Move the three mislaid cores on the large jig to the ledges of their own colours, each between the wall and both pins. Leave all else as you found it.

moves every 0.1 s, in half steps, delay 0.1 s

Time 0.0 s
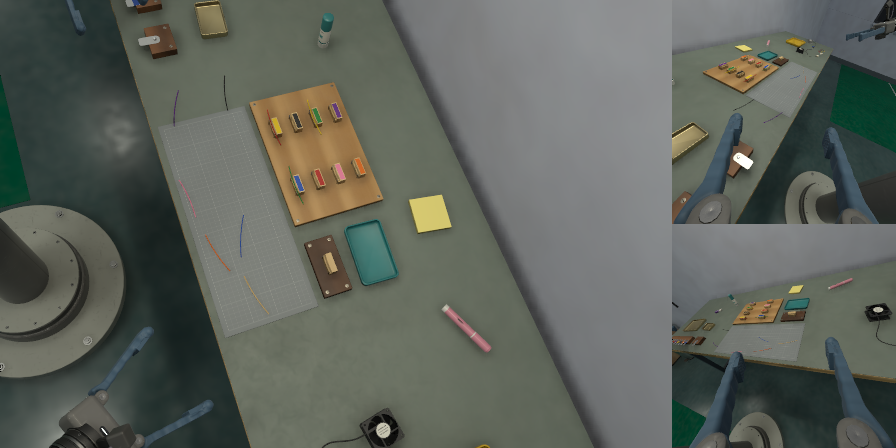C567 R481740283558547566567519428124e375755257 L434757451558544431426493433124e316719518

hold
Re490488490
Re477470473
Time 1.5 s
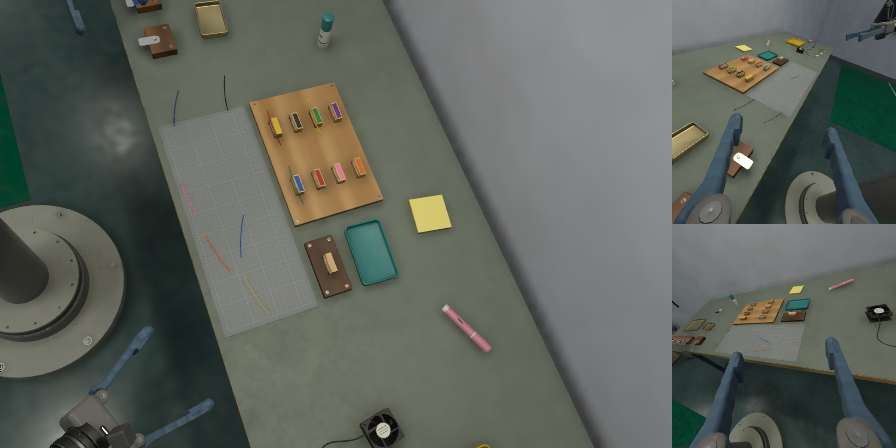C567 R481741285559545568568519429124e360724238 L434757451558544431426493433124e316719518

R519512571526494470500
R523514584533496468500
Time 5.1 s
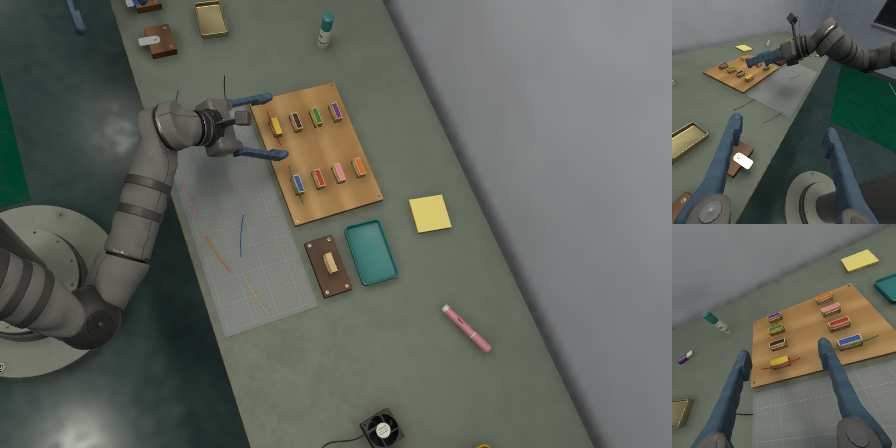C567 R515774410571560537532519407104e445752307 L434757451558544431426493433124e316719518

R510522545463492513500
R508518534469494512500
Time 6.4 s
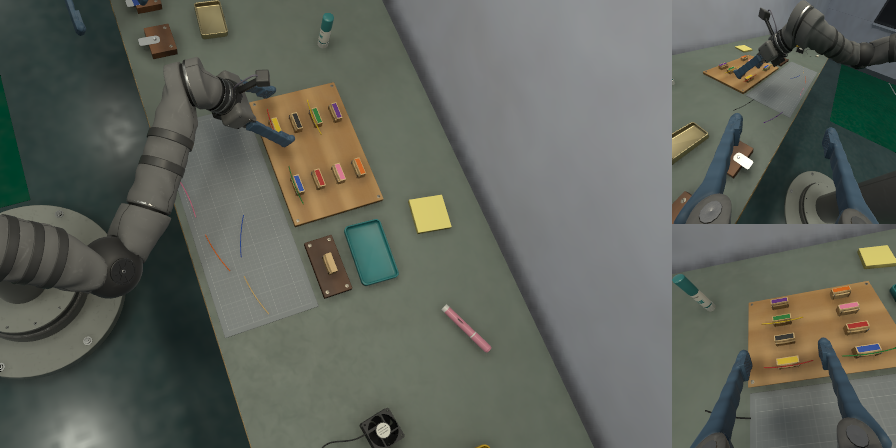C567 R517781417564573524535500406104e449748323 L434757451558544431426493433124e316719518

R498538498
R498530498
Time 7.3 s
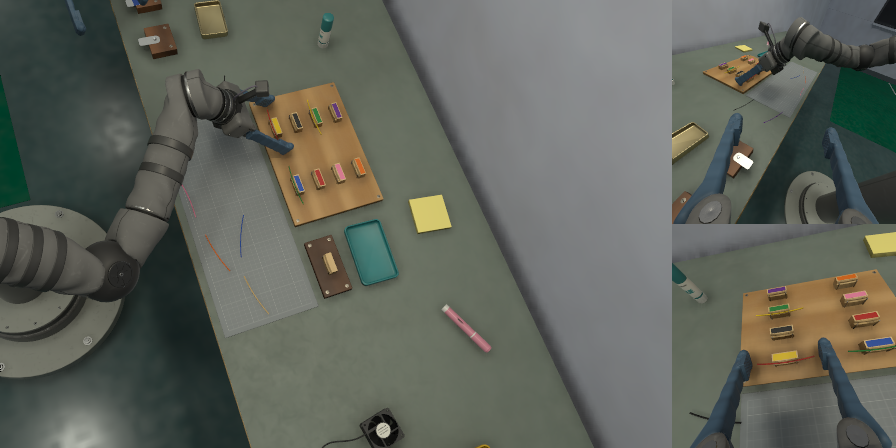C567 R516787416564573525536500407104e448749322 L434757451558544431426493433124e316719518

hold
hold
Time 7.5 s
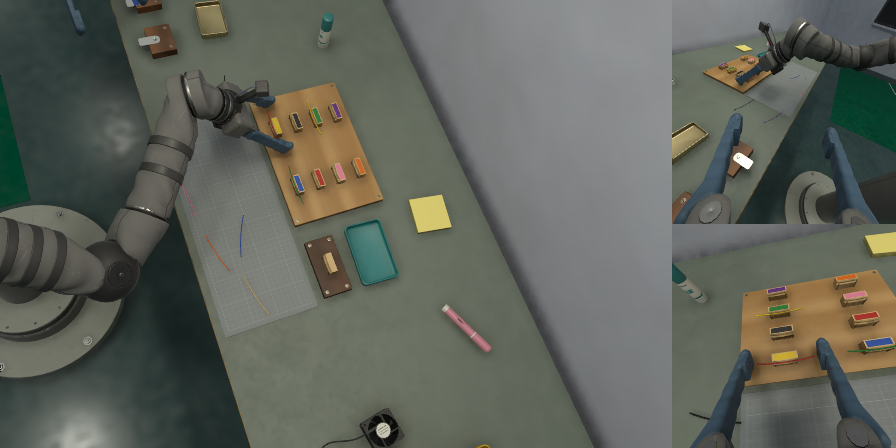C567 R516787416564573525536500407089e448749322 L434757451558544431426493433124e316719518

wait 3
R500490500
R502480498
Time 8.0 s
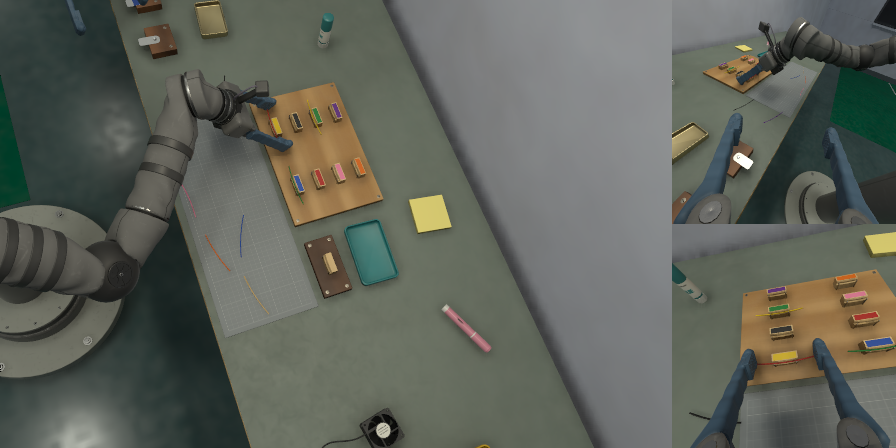C567 R516787416564573525536500407088e448749322 L434757451558544431426493433124e316719518

R510466488
R524460472
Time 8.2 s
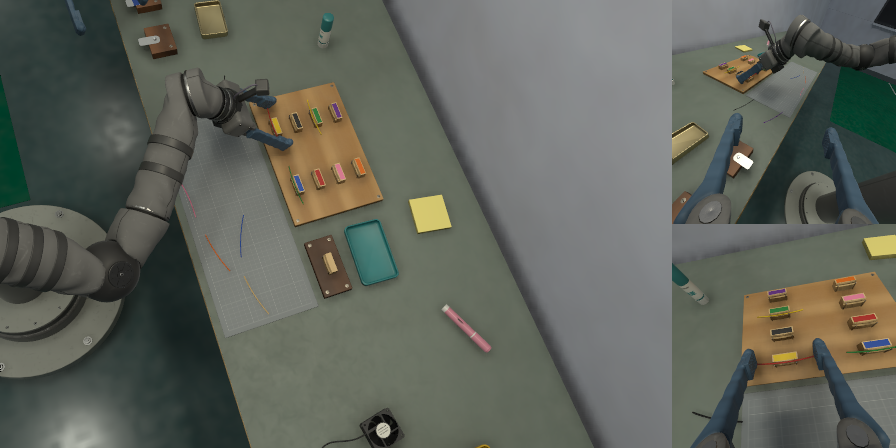C567 R517785416564572525536500407088e449749321 L434757451558544431426493433124e316719518

R543468447
R561482424e511482443
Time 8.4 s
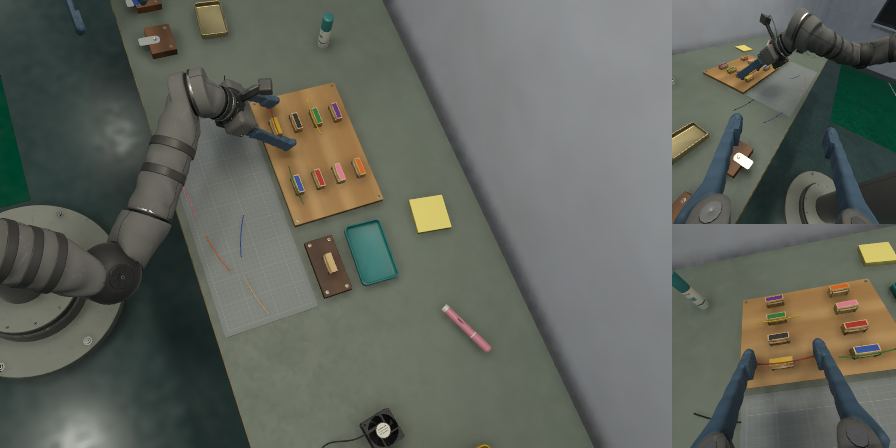C567 R520781413564572525536500407088e450747319 L434757451558544431426493433124e316719518

R574494408500500498500
R580498403
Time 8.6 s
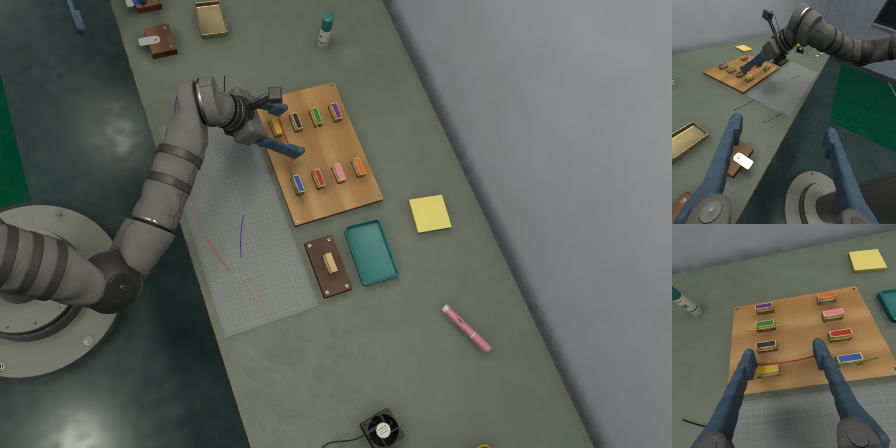C567 R526781405564572525536500407088e451745313 L434757451558544431426493433124e316719518

R574500410
R566502419
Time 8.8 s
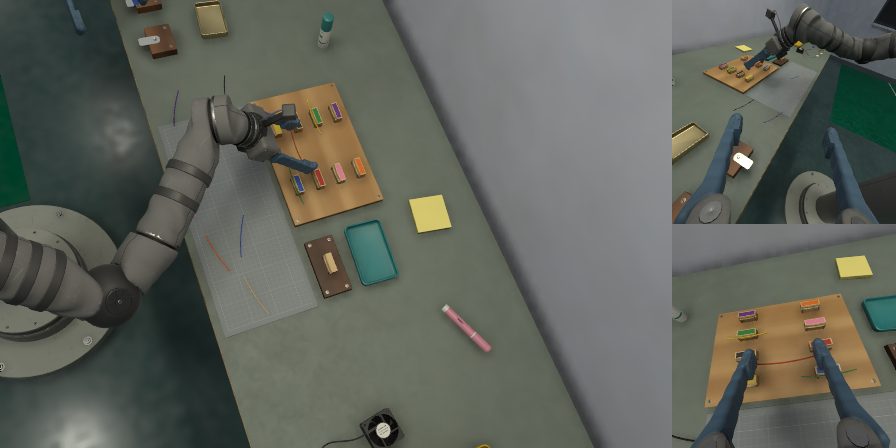C567 R532781397565572525536500407088e451743308 L434757451558544431426493433124e316719518

R551510436
R538518452
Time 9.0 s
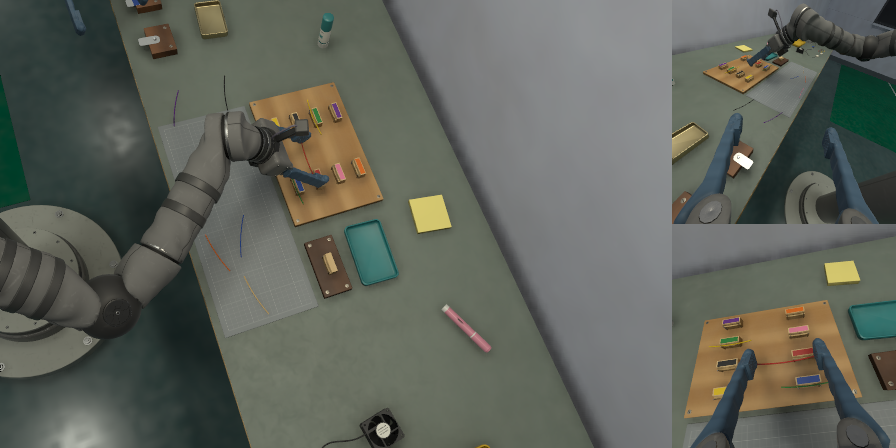C567 R537781391565572525536500407088e452741304 L434757451558544431426493433124e316719518

R522522472
R511522486
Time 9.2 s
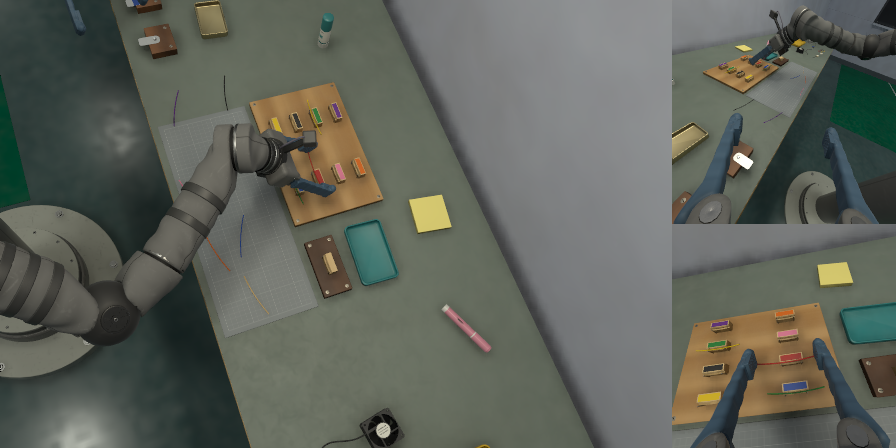C567 R539783388565572525536500407088e452741302 L434757451558544431426493433124e316719518

R503516496500500498500
R500508500
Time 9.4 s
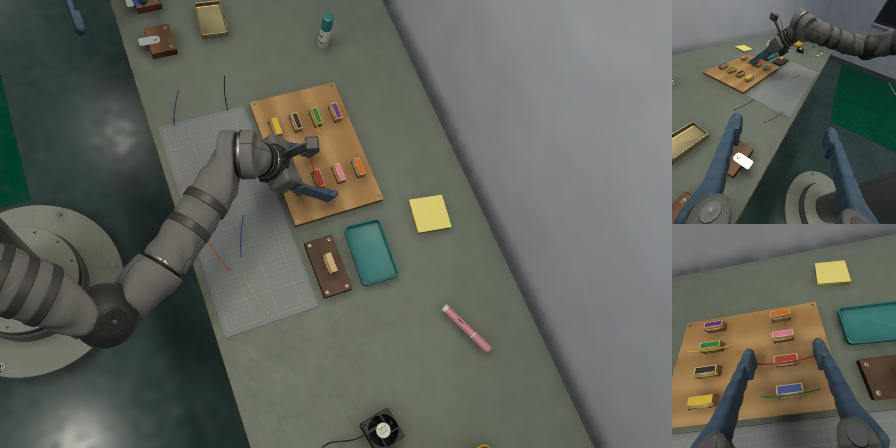C567 R540784388565572525536500407088e451741302 L434757451558544431426493433124e316719518

hold
hold
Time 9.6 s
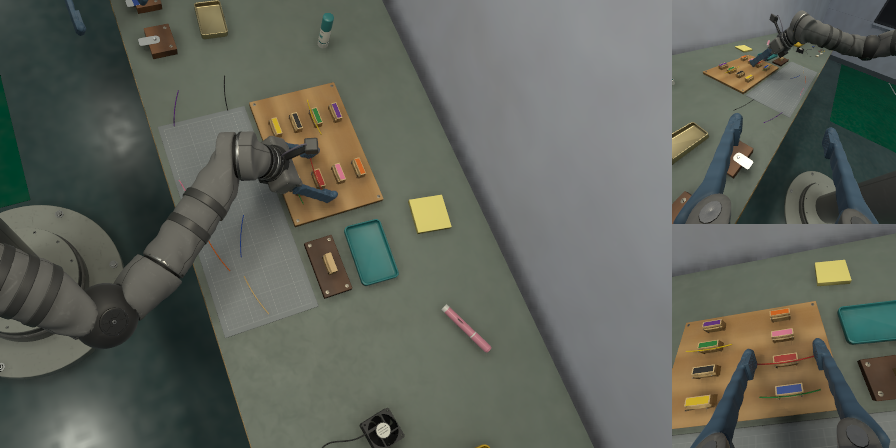C567 R540785388565571525536500407088e451742302 L434757451558544431426493433124e316719518

hold
R500502500
R500506500
R500510500
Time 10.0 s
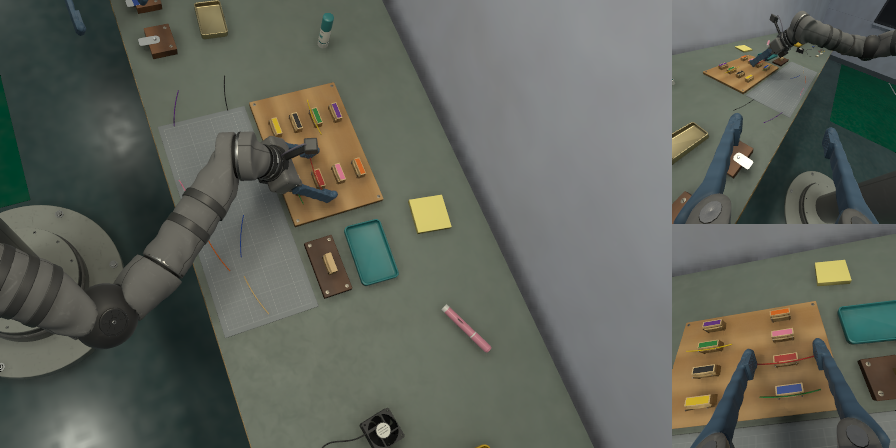C567 R540785388565571525536500407088e451742302 L434757451558544431426493433124e316719518

R500512500
R500512500
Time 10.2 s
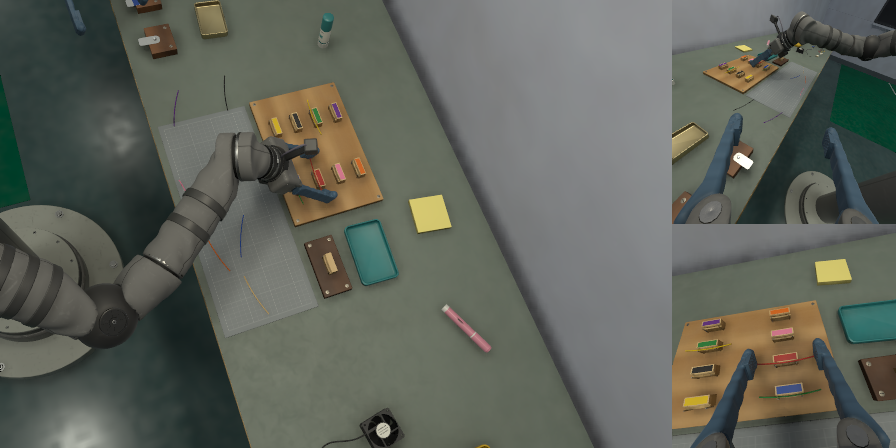C567 R540786388565571525536500407088e451742302 L434757451558544431426493433124e316719518

R500510500
R500508500
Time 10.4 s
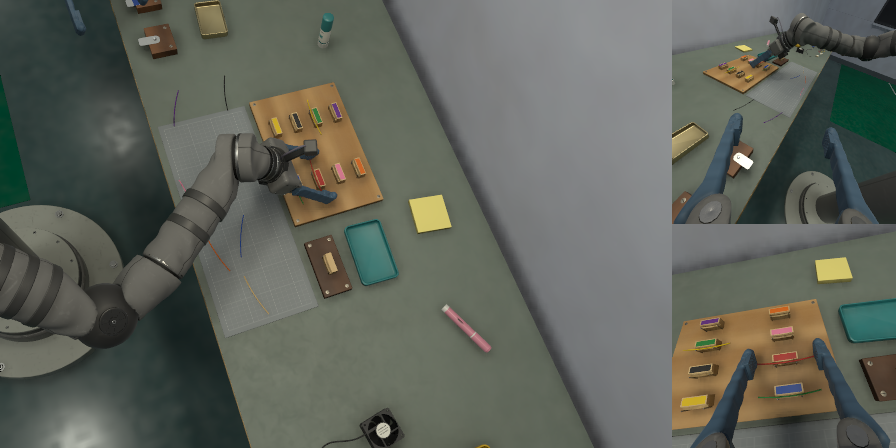C567 R540787388565571525536500407088e451742302 L434757451558544431426493433124e316719518

R500504500
hold
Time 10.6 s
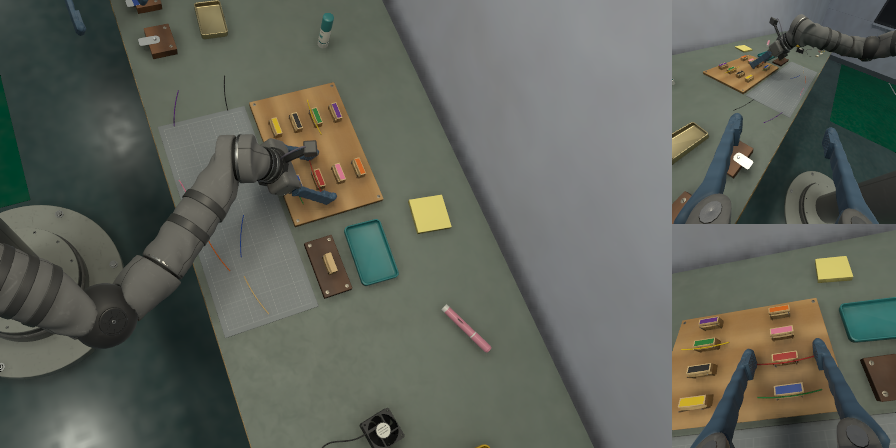C567 R540787388565571525536500407088e451742302 L434757451558544431426493433124e316719518

hold
R500500500500500500516
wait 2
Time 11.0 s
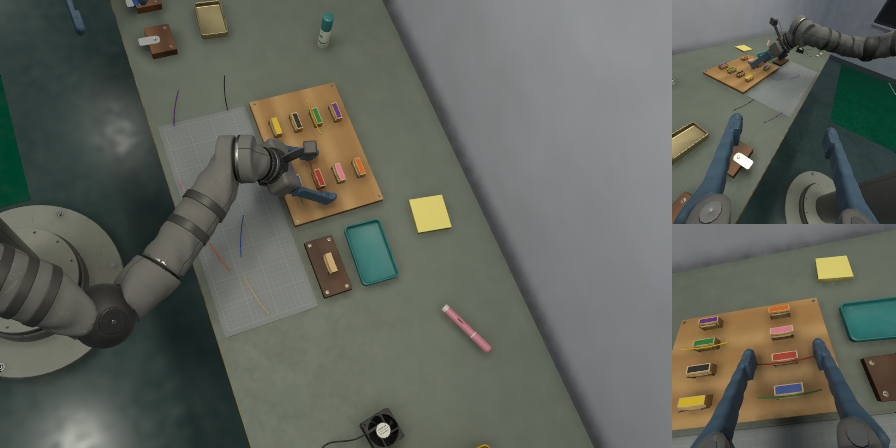C567 R540787388565571525536500407088e451742302 L434757451558544431426493433124e316719518

hold
hold
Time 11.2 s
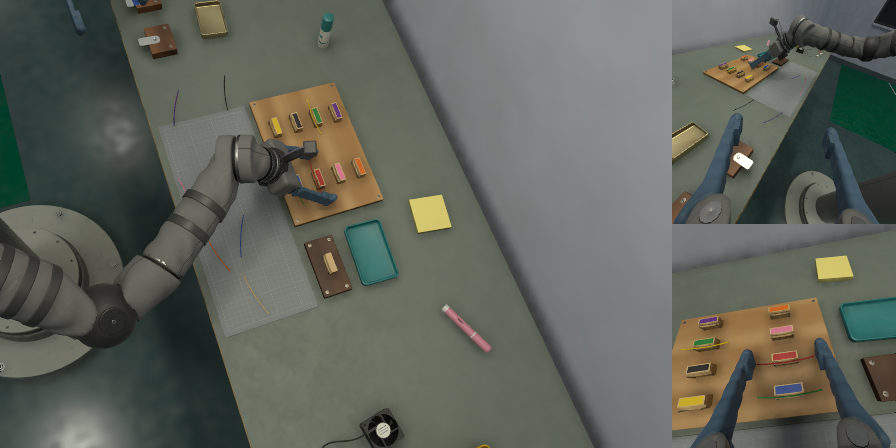C567 R540787388565571525536500407104e451742302 L434757451558544431426493433124e316719518

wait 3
R500492500
R500482502
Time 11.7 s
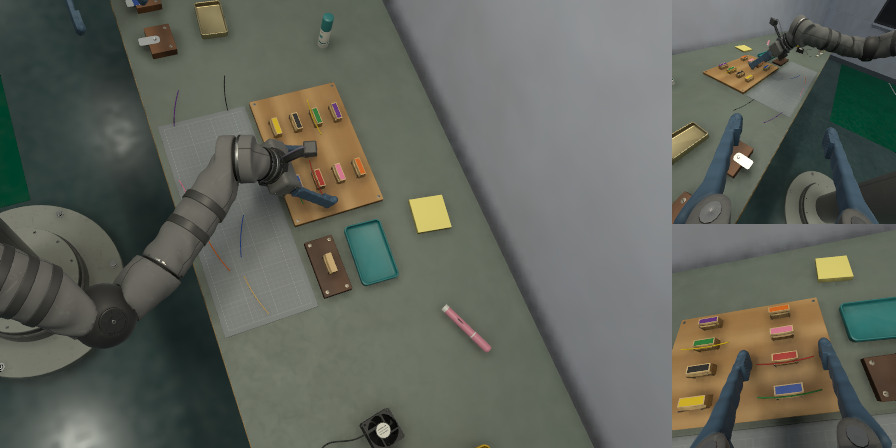C567 R540787388565571525536500407104e451742302 L434757451558544431426493433124e316719518

R499466514
R498460534
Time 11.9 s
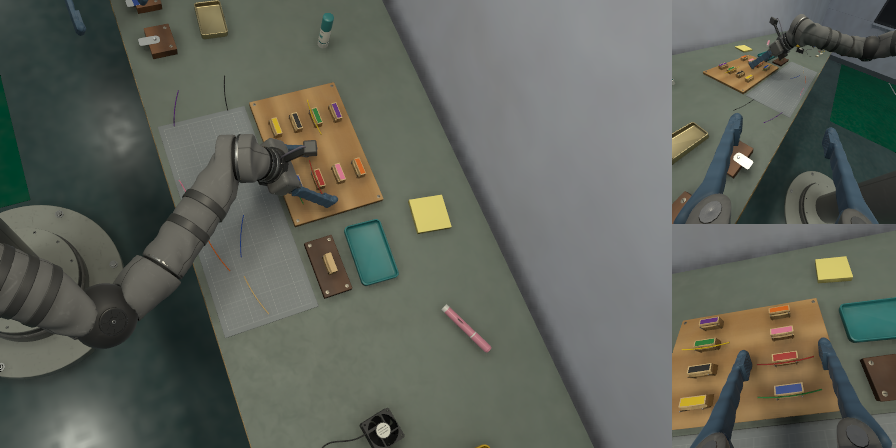C567 R540786388565571525536500407104e451742302 L434757451558544431426493433124e316719518

R496466566500500498500
R494480597
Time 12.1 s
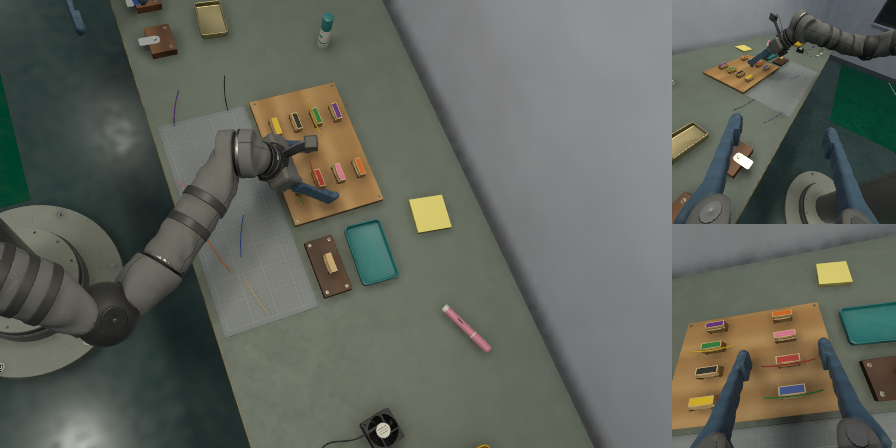C567 R539782391565571525536500407104e452741305 L434757451558544431426493433124e316719518

R492492615
R493498621501500496500
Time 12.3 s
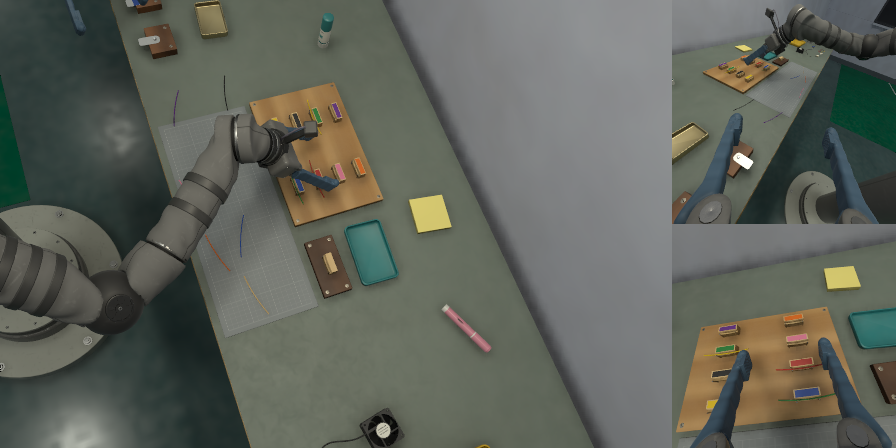C567 R539781399566571525536500407104e454741314 L434757451558544431426493433124e316719518

R493498613
R493500600503500496500
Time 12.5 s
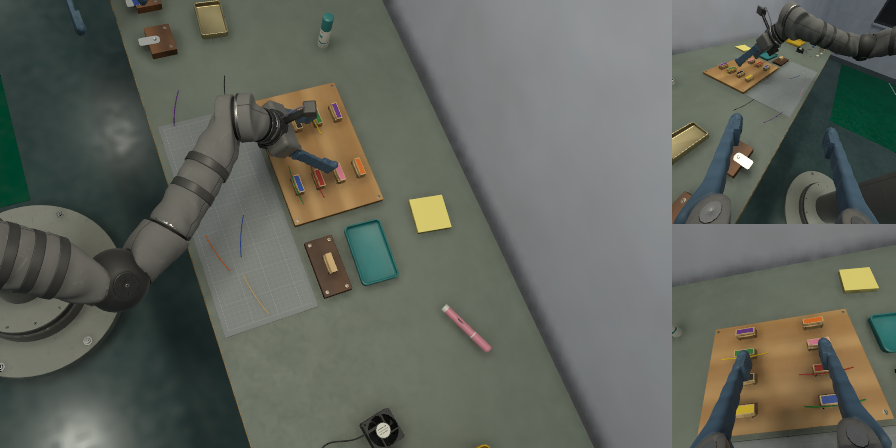C567 R539781409566570525536500407104e454741322 L434757451558544431426493433124e316719518

R494502582
R496506564
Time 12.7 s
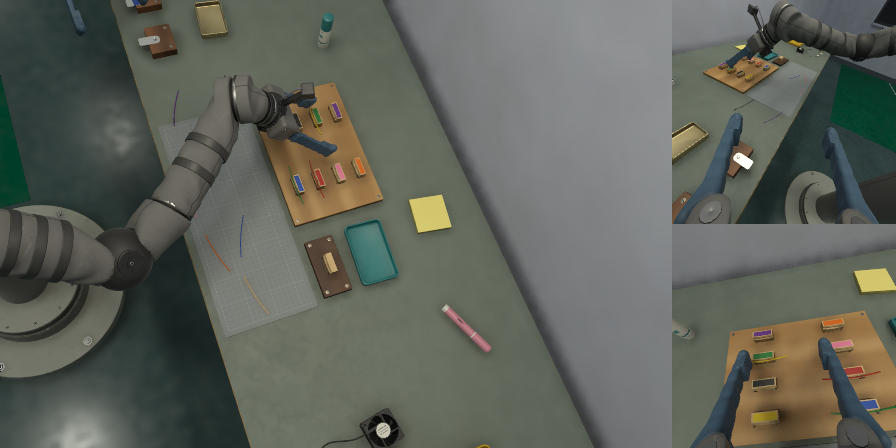C567 R538781418567570526536500407104e454741329 L434757451558544431426493433124e316719518

R498512540500500498500
R498514522
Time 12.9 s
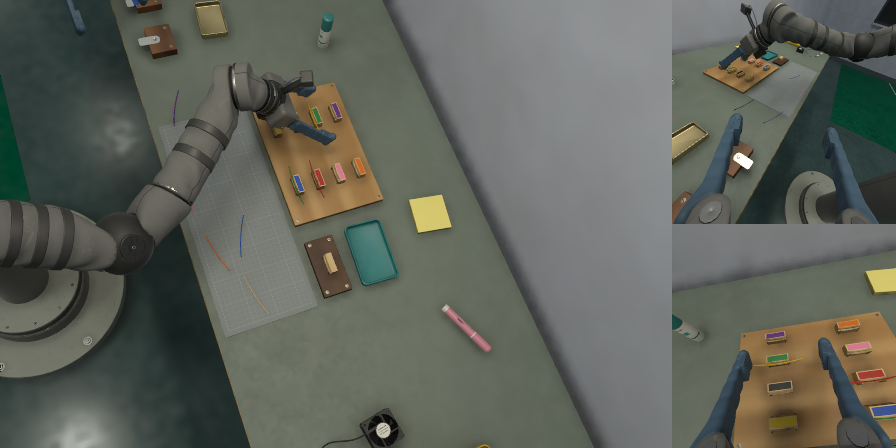C567 R538781423567570526536500407104e454741334 L434757451558544431426493433124e316719518

R499510508
R500506502
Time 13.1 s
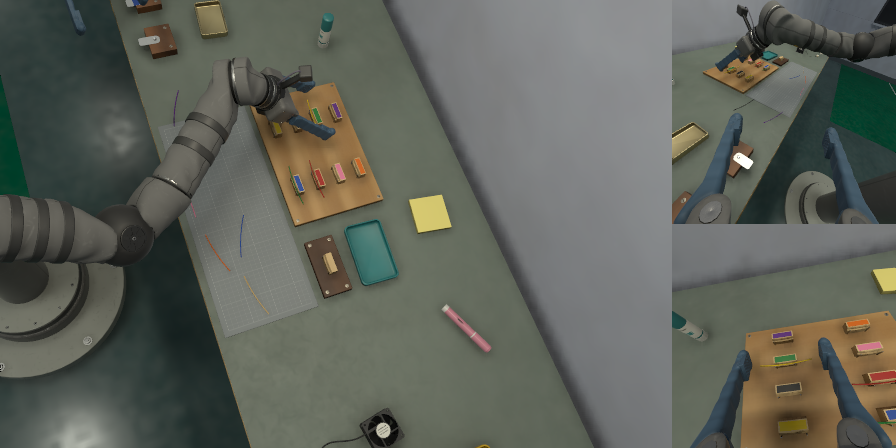C567 R538783424567569526536500407104e453741335 L434757451558544431426493433124e316719518

hold
hold
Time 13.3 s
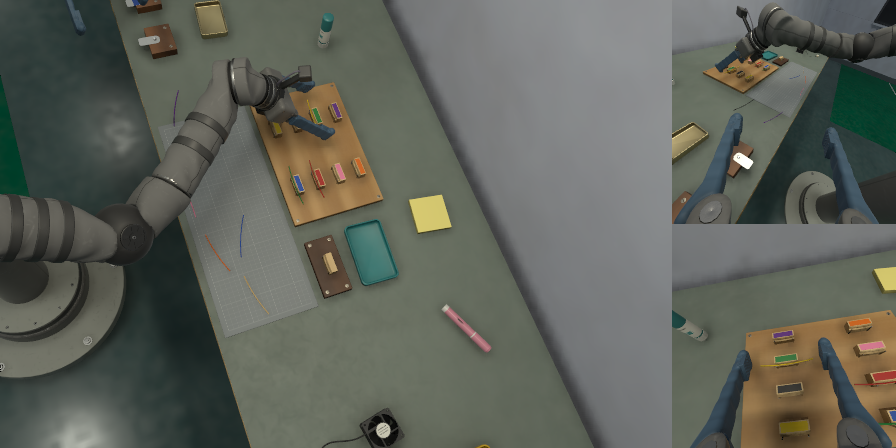C567 R538783425567569526536500407104e453741335 L434757451558544431426493433124e316719518

hold
R500504500
R500510500
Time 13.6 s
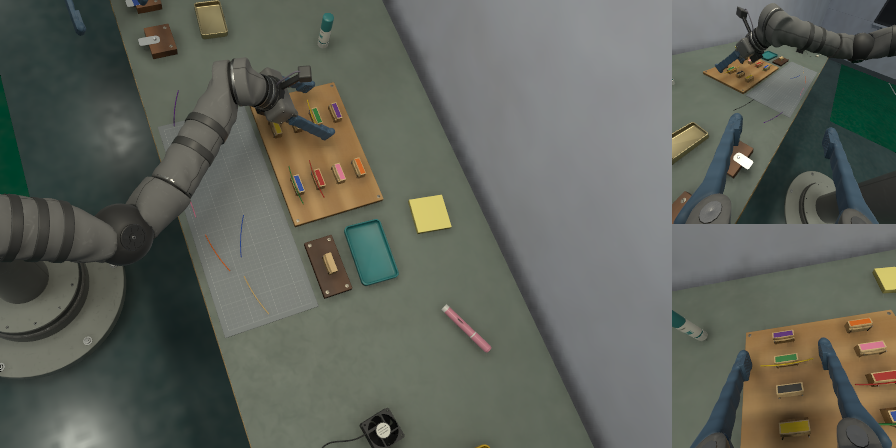C567 R538783425567569526536500407104e453741335 L434757451558544431426493433124e316719518

R502516498
R502522500
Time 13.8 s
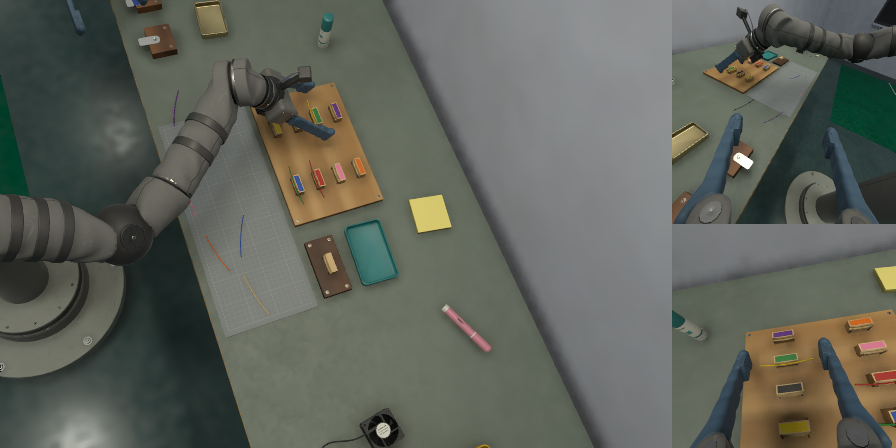C567 R538784425567569526536500407104e453741335 L434757451558544431426493433124e316719518

R502520498
R500516500
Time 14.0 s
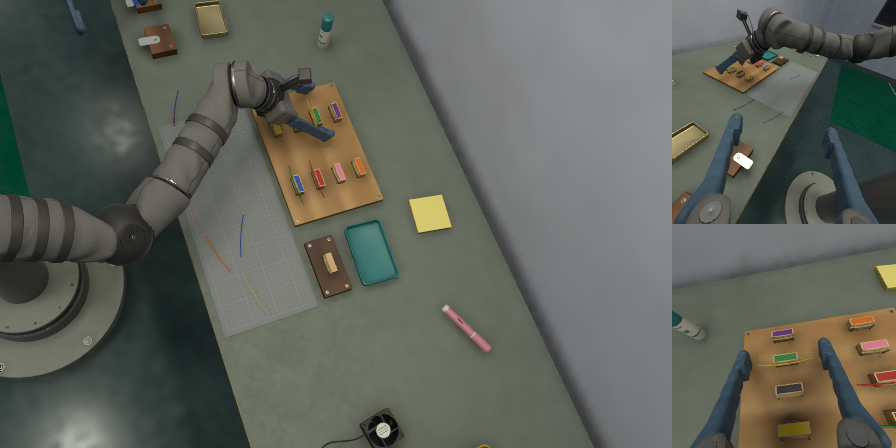C567 R538786425567569526536500407104e453742335 L434757451558544431426493433124e316719518

R500508500
hold
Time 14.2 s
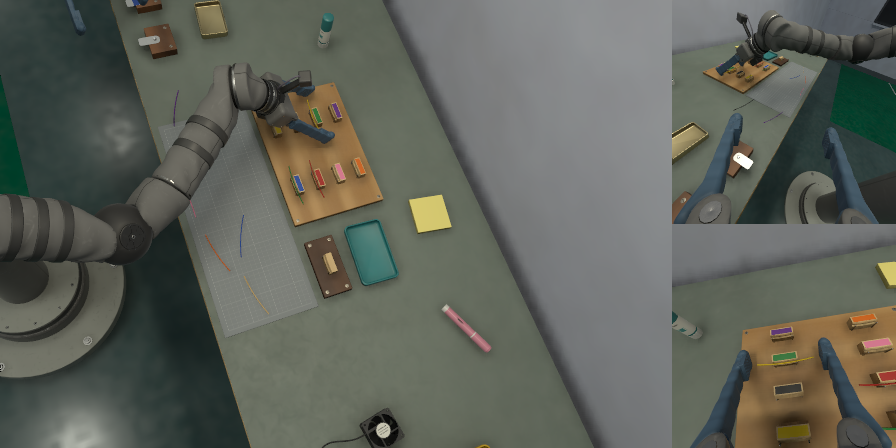C567 R538787424567569526536500407104e453742335 L434757451558544431426493433124e316719518

hold
R500500500500500500482
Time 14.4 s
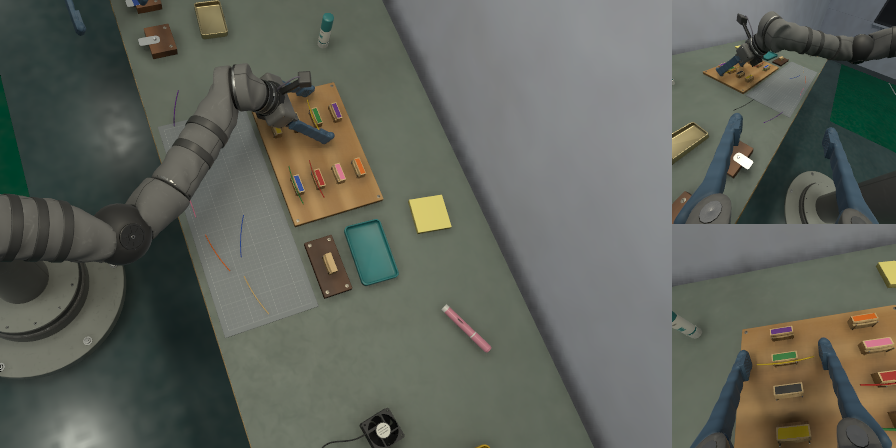C567 R538787425567569526536500407104e453742335 L434757451558544431426493433124e316719518

hold
R500500500
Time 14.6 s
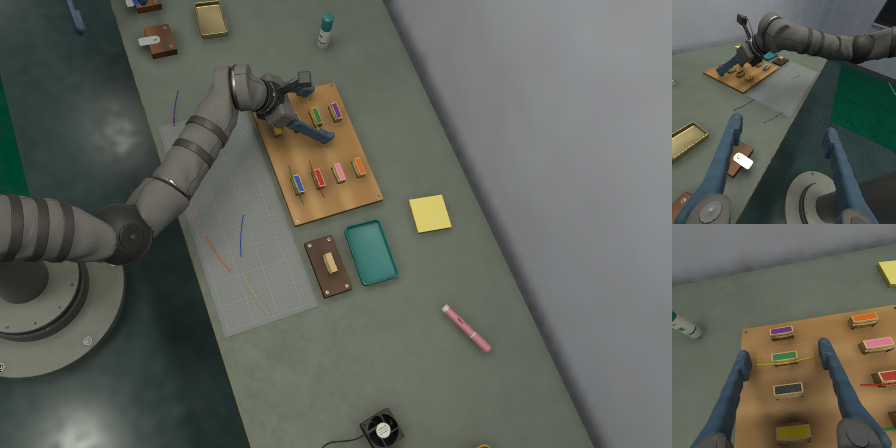C567 R538787425567569526536500407097e453742335 L434757451558544431426493433124e316719518

hold
hold
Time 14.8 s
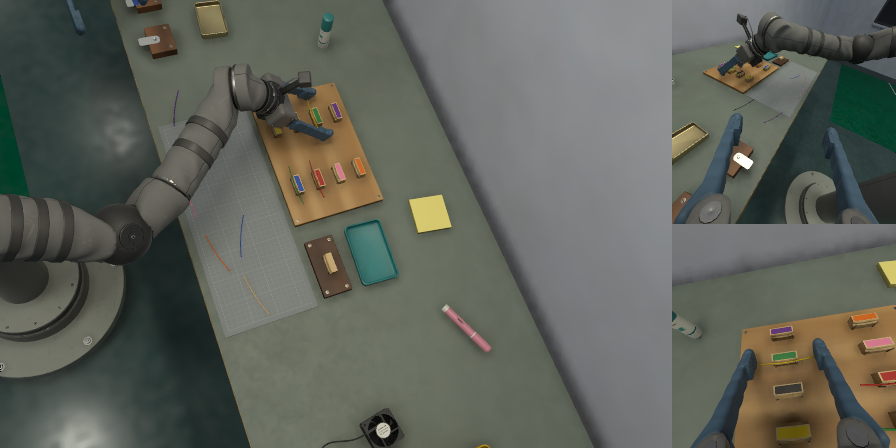C567 R538787425567569526536500407088e453742335 L434757451558544431426493433124e316719518

hold
R500492500500500500497
R498482500
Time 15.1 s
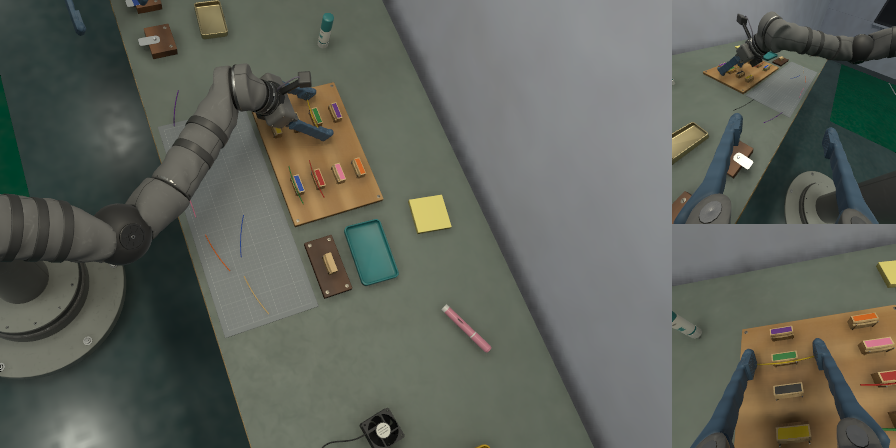C567 R538787425567569526536500407088e453742335 L434757451558544431426493433124e316719518

R487468495500500502500
R472460488
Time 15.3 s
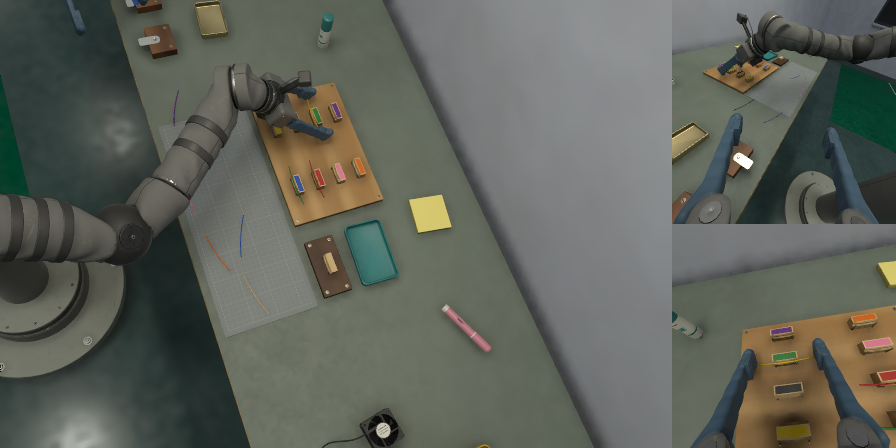C567 R538786424567569526536500407088e453741334 L434757451558544431426493433124e316719518

R445468477497500504500
R424482469497500506500e482532456
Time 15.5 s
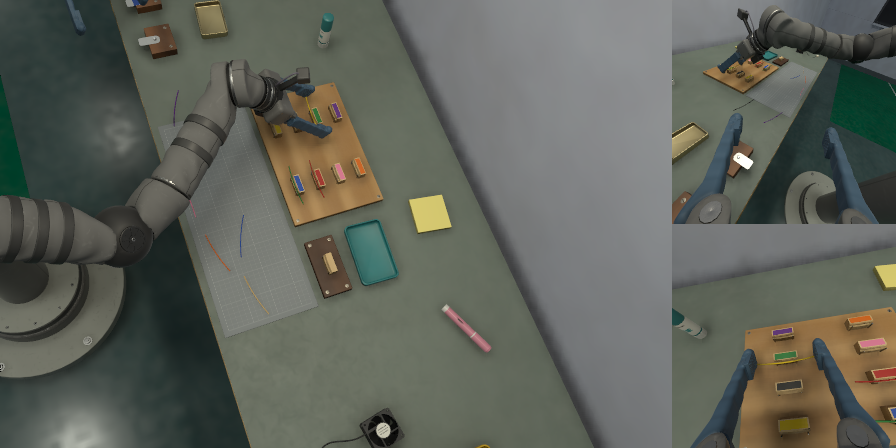C567 R535782424567570526536500407088e453742331 L434757451558544431426493433124e316719518

R413494467
R417502468499502506500
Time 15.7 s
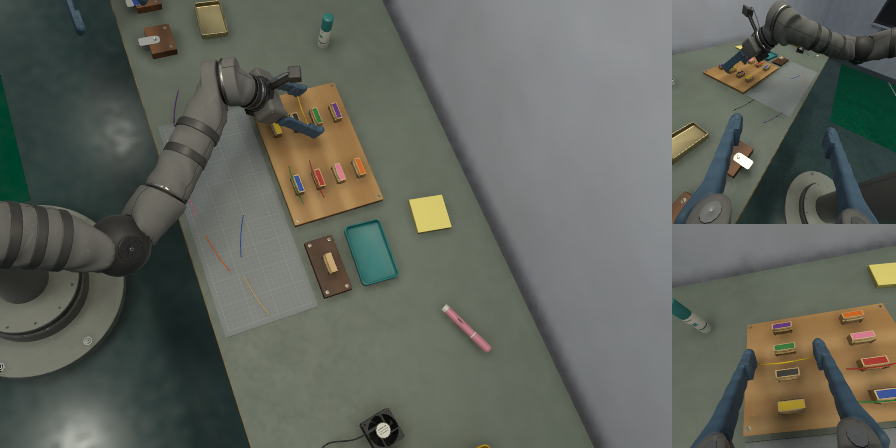C567 R528781421566571526536500407088e451745327 L434757451558544431426493433124e316719518

R432512473
R451522480497502504500
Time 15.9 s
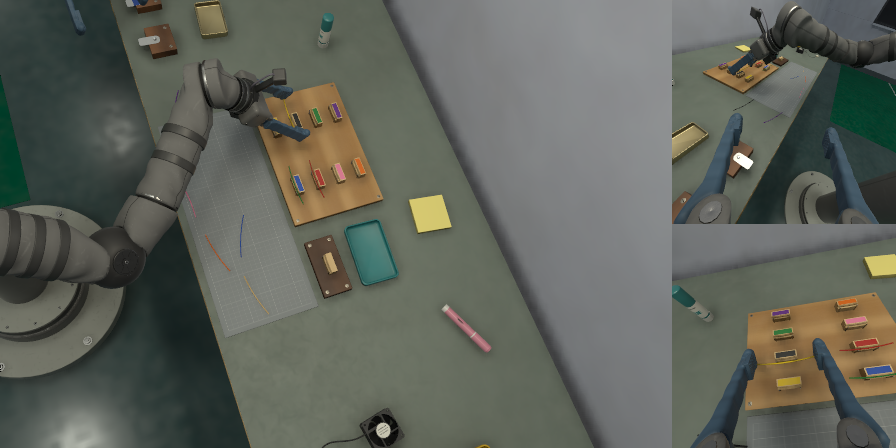C567 R521781418565571525536500407088e449748324 L434757451558544431426493433124e316719518

R470524488
R487522495
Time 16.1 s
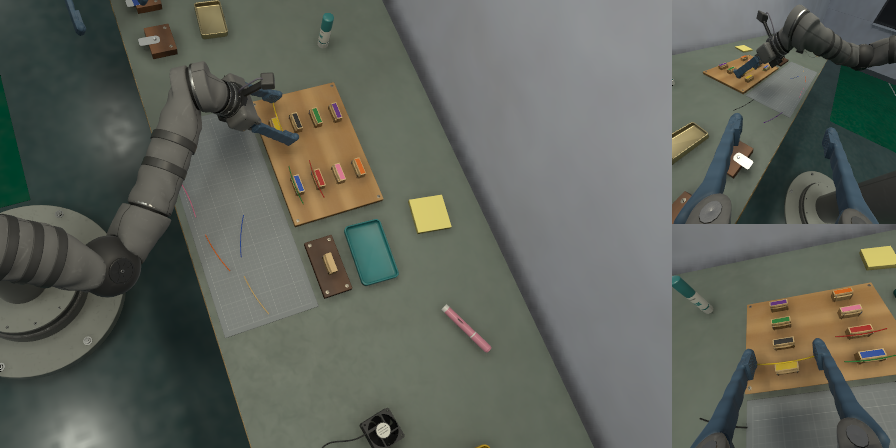C567 R517783417565572525536500407088e448750323 L434757451558544431426493433124e316719518

R496514497
R500508500500500502500
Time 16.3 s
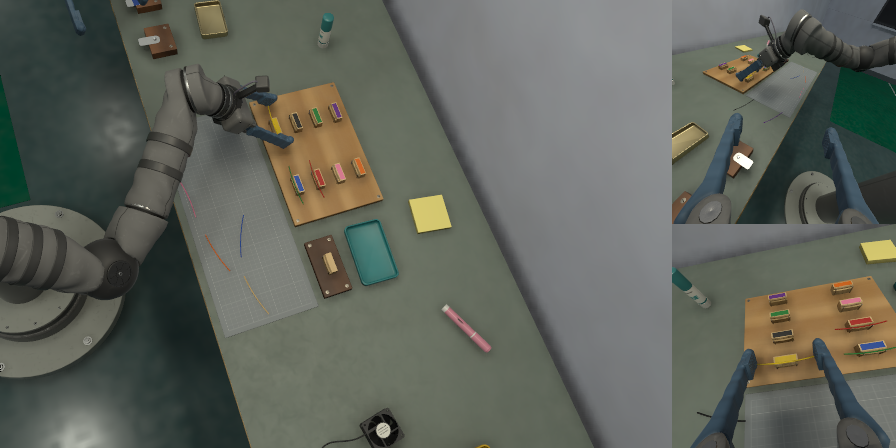C567 R517784416565572524535500407088e447750322 L434757451558544431426493433124e316719518

hold
hold
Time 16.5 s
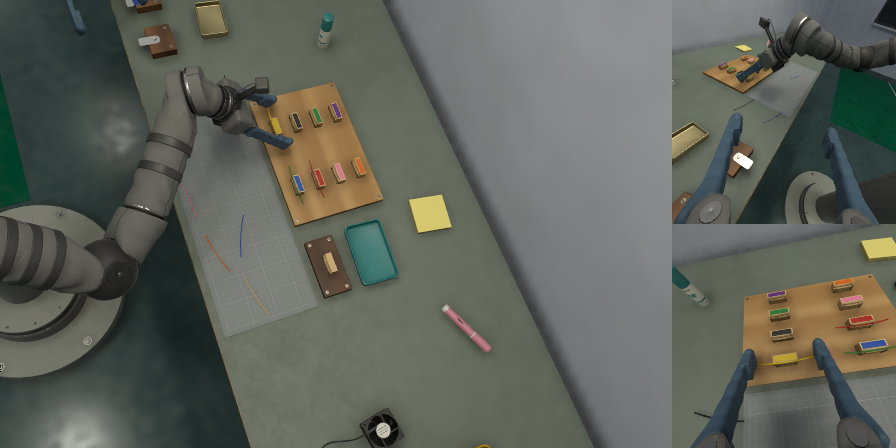C567 R516785416564573524535500407088e447750323 L434757451558544431426493433124e316719518

hold
R500502500500498500500
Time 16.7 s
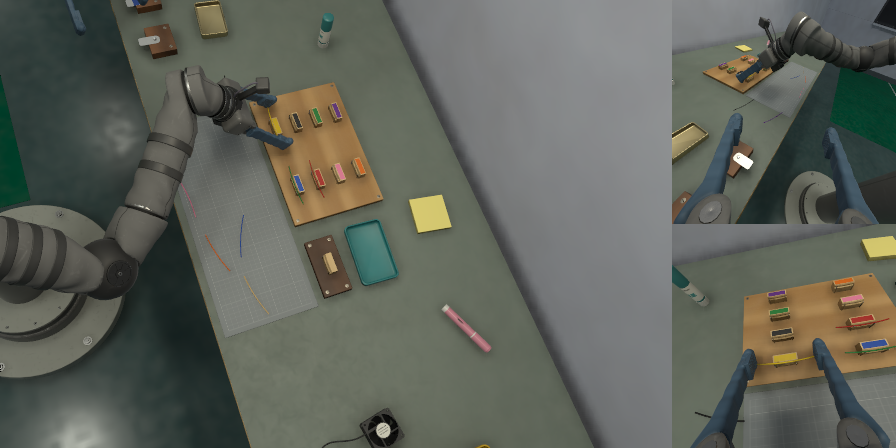C567 R517785416564573524536500407088e447750323 L434757451558544431426493433124e316719518

R500506500
R500508500
R500512500
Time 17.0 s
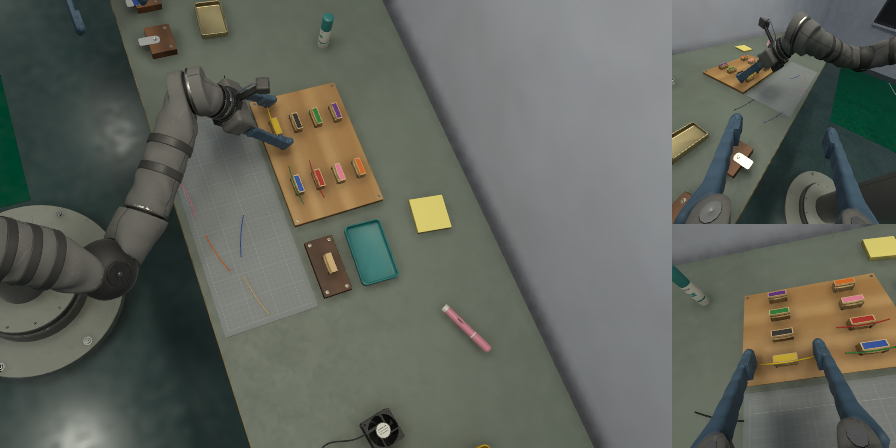C567 R517785416564573525536500407088e447750322 L434757451558544431426493433124e316719518

R500512500
R500512500
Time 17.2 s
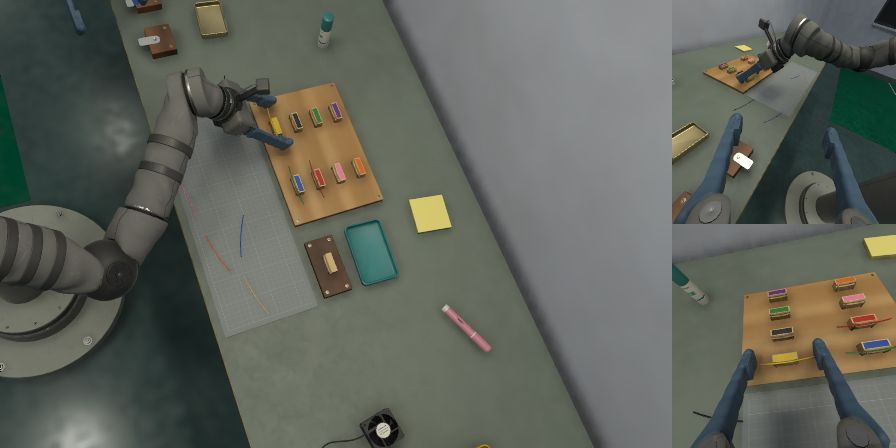C567 R517786416564573525536500407088e447751322 L434757451558544431426493433124e316719518

hold
hold
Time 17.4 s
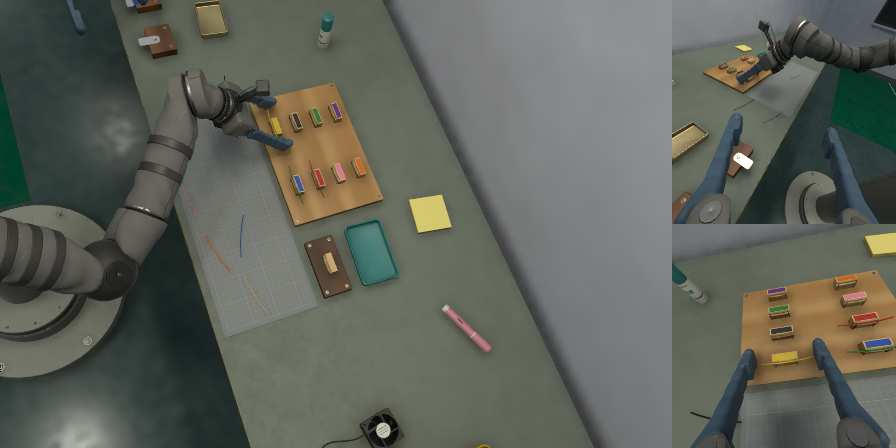C567 R517787416564573525536500407088e447751322 L434757451558544431426493433124e316719518

hold
R500500500500500500516
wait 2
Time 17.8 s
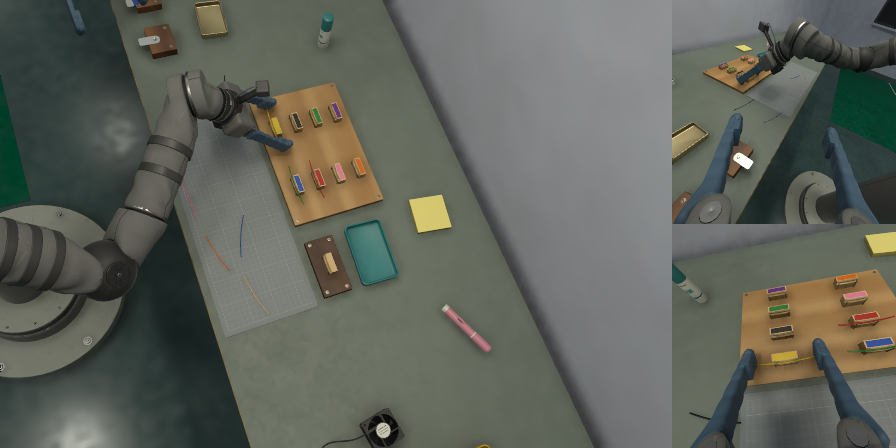C567 R516787416564573525536500407088e447751322 L434757451558544431426493433124e316719518

hold
hold
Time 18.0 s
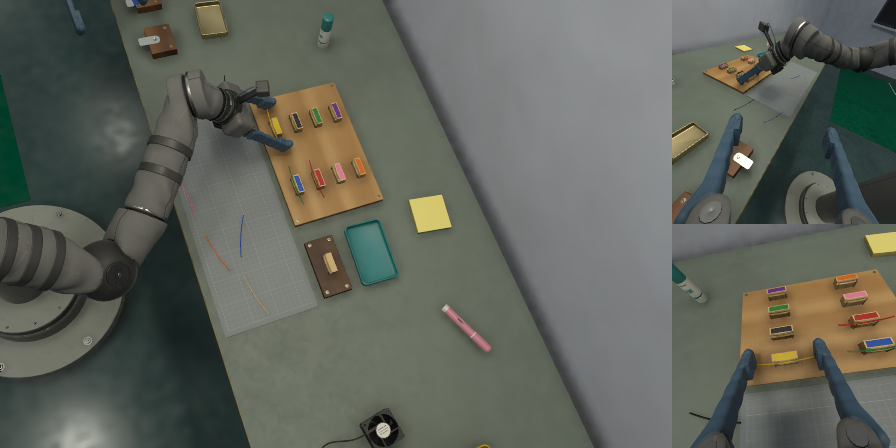C567 R516787416564573525536500407104e447751322 L434757451558544431426493433124e316719518

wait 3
R500492500
R500482498
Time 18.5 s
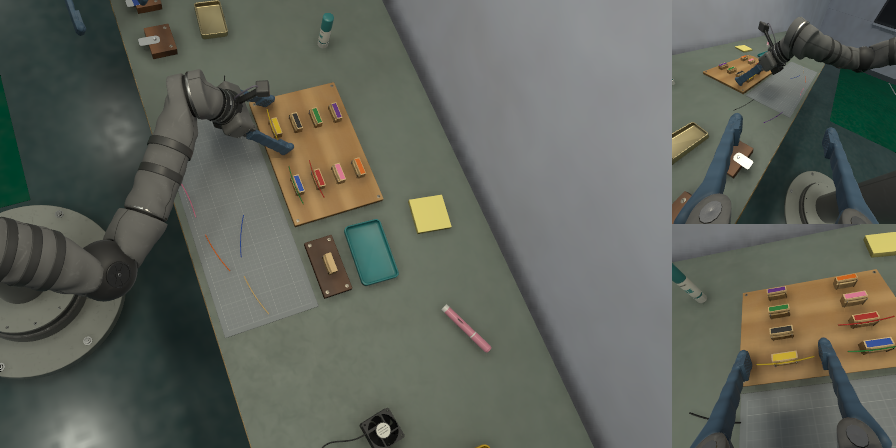C567 R516787416564573525536500407104e447751322 L434757451558544431426493433124e316719518

R504468489
R510460471
